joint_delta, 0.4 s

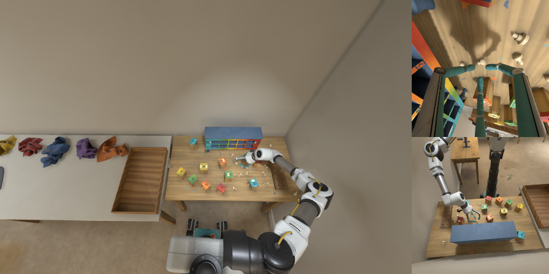R joints 62 51 -95 71 -76 40 36, 599 -214 865, 21 39 -90, -89 46 -1, 30, tips 0 -21 200, 19 11 200, -19 11 200. Torso joints 529. Base. Camera 46 -5 2041, 54 5 -84, 8 -100 -1

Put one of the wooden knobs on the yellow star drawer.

R470467493459489457533499t500500500i500500500m500500500 B500500500
